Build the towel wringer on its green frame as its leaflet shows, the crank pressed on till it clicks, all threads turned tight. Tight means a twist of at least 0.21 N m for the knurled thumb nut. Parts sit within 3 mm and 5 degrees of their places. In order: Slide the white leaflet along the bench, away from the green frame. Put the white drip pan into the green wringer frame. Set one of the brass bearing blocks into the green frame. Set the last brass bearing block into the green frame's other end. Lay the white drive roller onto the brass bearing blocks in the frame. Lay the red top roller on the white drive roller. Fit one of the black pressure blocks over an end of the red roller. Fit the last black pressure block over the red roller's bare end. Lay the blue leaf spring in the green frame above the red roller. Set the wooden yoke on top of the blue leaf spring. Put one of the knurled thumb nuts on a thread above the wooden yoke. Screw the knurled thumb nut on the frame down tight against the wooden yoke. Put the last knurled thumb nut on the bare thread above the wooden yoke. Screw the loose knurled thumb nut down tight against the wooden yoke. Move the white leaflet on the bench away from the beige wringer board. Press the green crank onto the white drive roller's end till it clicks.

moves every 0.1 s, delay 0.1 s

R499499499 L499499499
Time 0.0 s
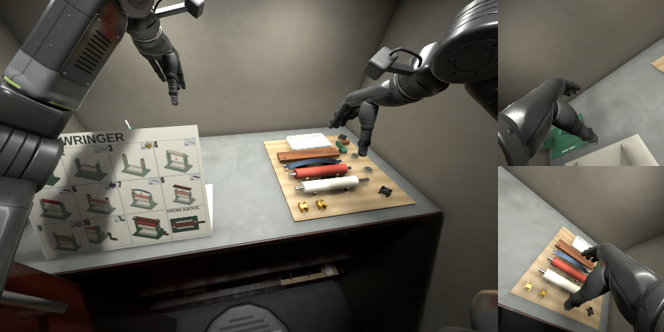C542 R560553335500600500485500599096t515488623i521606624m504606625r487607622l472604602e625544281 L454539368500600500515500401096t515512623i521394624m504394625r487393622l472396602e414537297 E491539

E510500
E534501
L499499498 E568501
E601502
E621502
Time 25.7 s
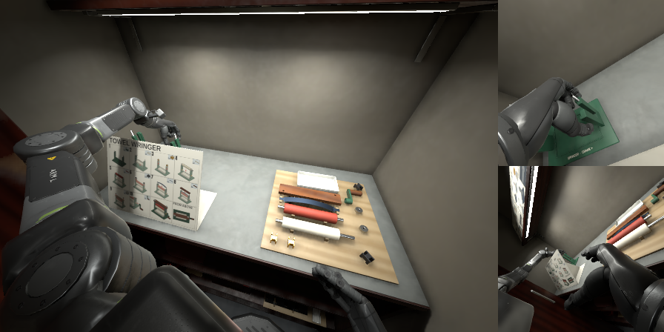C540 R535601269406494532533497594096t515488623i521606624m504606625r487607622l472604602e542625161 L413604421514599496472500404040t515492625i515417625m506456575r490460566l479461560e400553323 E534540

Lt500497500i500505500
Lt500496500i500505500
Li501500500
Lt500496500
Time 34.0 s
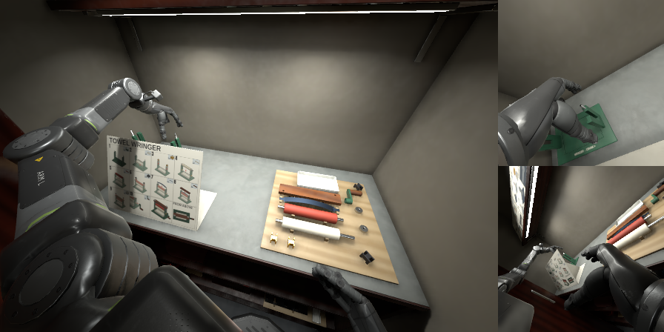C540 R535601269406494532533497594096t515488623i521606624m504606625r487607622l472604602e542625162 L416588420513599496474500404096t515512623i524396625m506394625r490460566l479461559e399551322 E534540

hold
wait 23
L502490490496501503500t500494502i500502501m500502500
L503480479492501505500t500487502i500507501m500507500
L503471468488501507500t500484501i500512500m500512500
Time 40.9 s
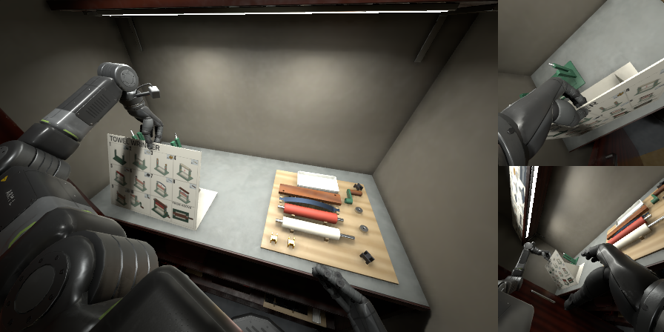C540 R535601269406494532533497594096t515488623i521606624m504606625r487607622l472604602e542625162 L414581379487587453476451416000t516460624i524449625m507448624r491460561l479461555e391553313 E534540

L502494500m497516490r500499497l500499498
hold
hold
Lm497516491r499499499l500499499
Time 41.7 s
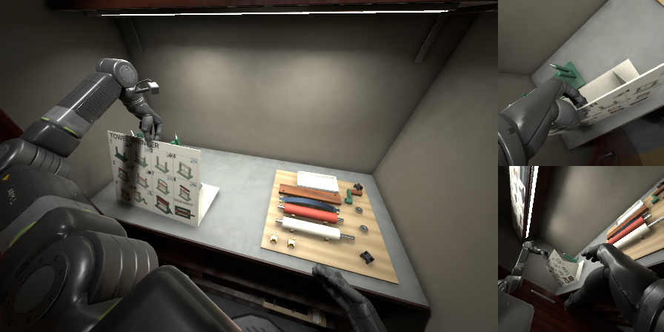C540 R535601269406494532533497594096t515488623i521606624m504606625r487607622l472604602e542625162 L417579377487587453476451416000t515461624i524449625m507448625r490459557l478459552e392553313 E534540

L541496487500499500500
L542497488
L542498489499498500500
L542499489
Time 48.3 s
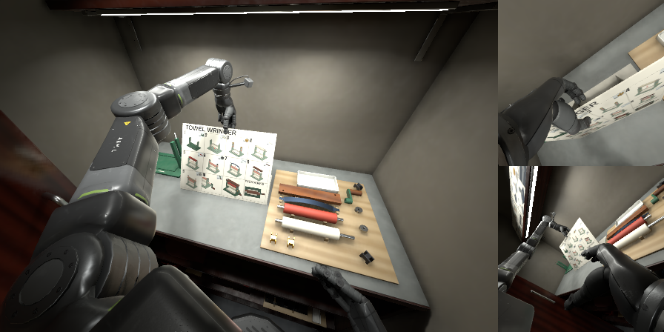C540 R534601269406494532533497594096t515488623i521606624m504606625r487607622l472604602e541625161 L480583407489587452481451415036t515479624i524428625m507427626r490459566l479461560e440540344 E534540

L504480509
L504477511
L504479511
L502487506
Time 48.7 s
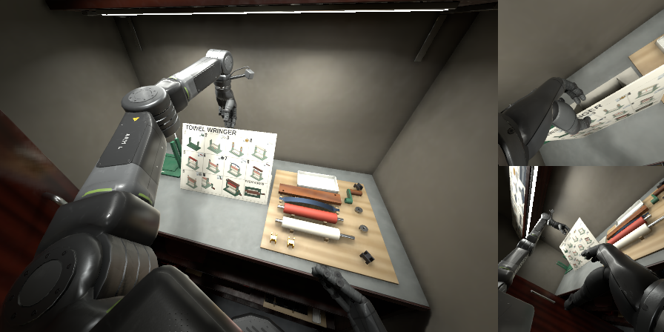C540 R534601269406494532533497594096t515488623i521606624m504606625r487607622l472604602e541625161 L481575411490587452481450415036t515479624i524428625m507427626r490459566l479461560e448537345 E534540

hold
hold
hold
hold
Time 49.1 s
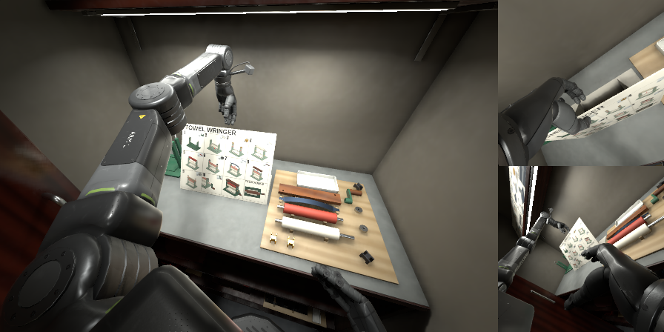C540 R534601269406494532533497594096t515488623i521606624m504606625r487607622l472604602e541625161 L481574412489587452481451415036t515479624i524428625m507427626r490459566l479461560e450536345 E534540

L514499502505497500500t500496500i500504500m500505499
L527498504510494499500m500505499
L539498505515492499500i500504500m500504500e495495499
L543499506517491499500i500501500
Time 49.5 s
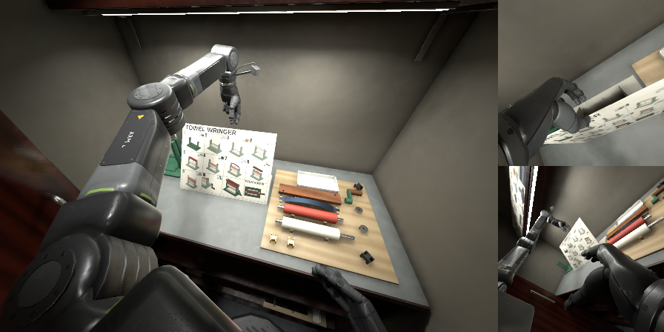C540 R534601269406494532533497594096t515488623i521606624m504606625r487607622l472604602e541625161 L489574414493592461487461409029t515475624i524432625m507432625r490459566l479461560e449536345 E534540

L546501507518490499500t501488498i499506499m499505499r500500498l500499498
L546503507518490499500t500501500i500500501m499500500r500501500l500499500
L546505507518490499500t500492498i500505499m500505498r500500499l500500499
L544506506517490499500t499504501i500498500m500498500r500500501l500500501
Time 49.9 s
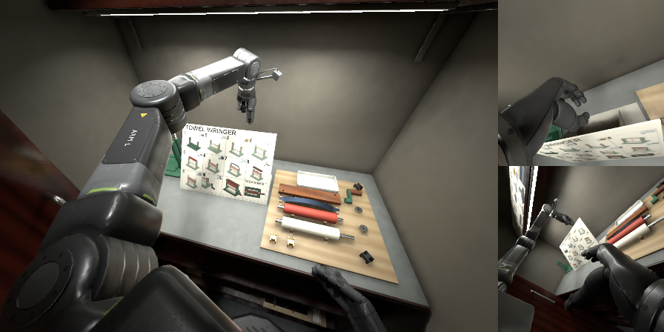C540 R534601269406494532533497594096t515488623i521606624m504606625r487607622l472604602e541625161 L507576418498599484499484401022t515471623i524434625m506434625r490460565l479461559e453535345 E534540

L537506505514492499500m500498501
L528504504510494499500i500497501l500500501
L516502502506496499500
hold
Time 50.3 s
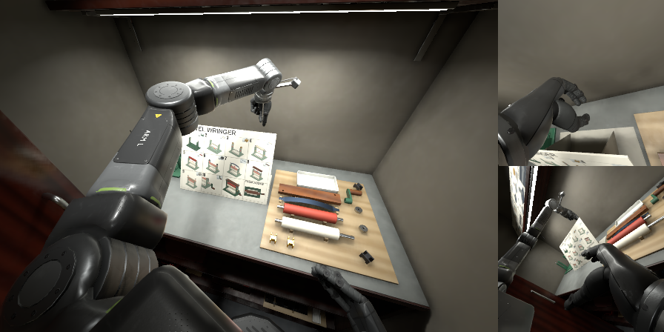C540 R534601269406494532533497594096t515488623i521606624m504606625r487607622l472604602e541625162 L519578420500600499508499400025t515473624i523433626m506433625r490460566l479461560e459536345 E534540

L500499500501500500500
hold
L500499499
B500500496
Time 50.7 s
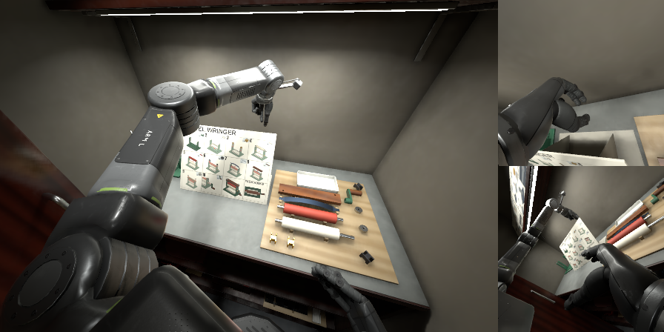C540 R534601269406494532533497594096t515488623i521606624m504606625r487607622l472604602e541625162 L519578420500600500508500400026t515473624i523433626m506432625r490460566l479461560e459536345 E534540

B499500484
B499500467
B498500450
B498500438
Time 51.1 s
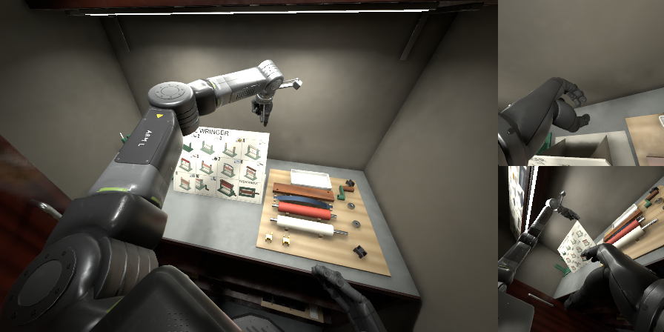C540 R534601269406494532533497594096t515488623i521606624m504606625r487607622l472604602e541625162 L519578420500600500508500400026t515473624i523433626m506432625r490460566l479461560e459536346 E534540

B498499431
B498499430
B498499433
B498500445
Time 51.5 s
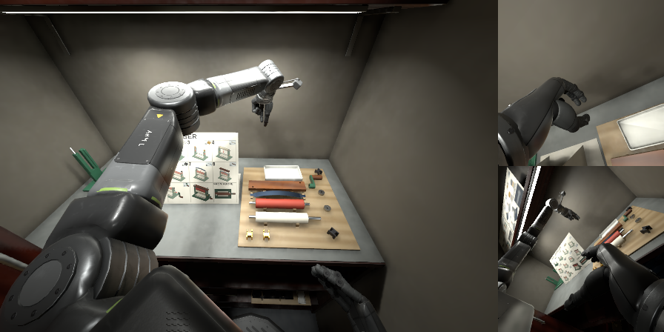C540 R534601269406494532533497594096t515488623i521606624m504606625r487607622l472604602e541625161 L519578420500600500508500400026t515473624i523433626m506432625r490460566l479461560e459536345 E534540

B499500459
B499500477
hold
hold
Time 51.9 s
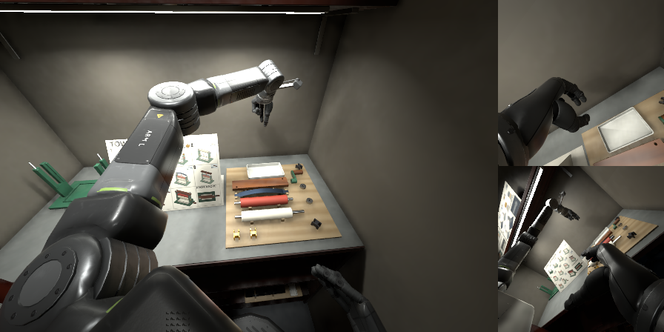C540 R534601269406494532533497594096t515488623i521606624m504606625r487607622l472604602e541625161 L519578420500600500508500400026t515473624i523433626m506432625r490460566l479461560e459536345 E534540

hold
hold
hold
L500514500
L499530500
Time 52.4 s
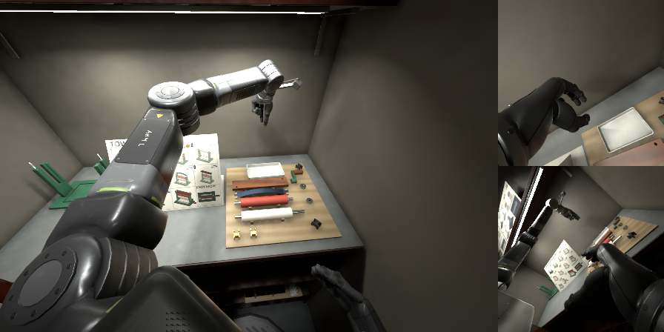C540 R534601269406494532533497594096t515488623i521606624m504606625r487607622l472604602e541625162 L519579420500600500508500400026t515473624i523433626m506432625r490460566l479461560e459536346 E534540

L499547500
L499553501
L500557500e499523503
L500556500e501522502
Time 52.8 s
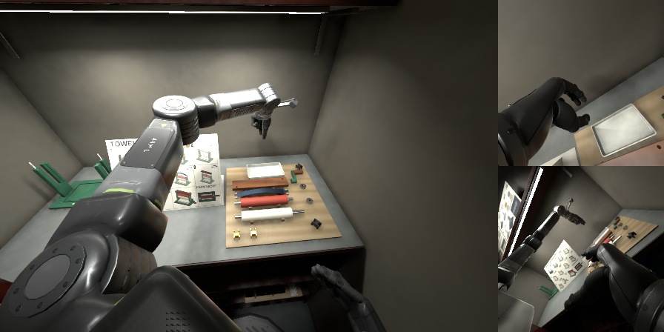C540 R534601269406494532533497594096t515488623i521606624m504606625r487607622l472604602e541625161 L518600420500600499508499400026t515473624i523433626m506432625r490460566l479461560e458546347 E534540

L501555499e503522501
L500553499
L500544499
L500532499
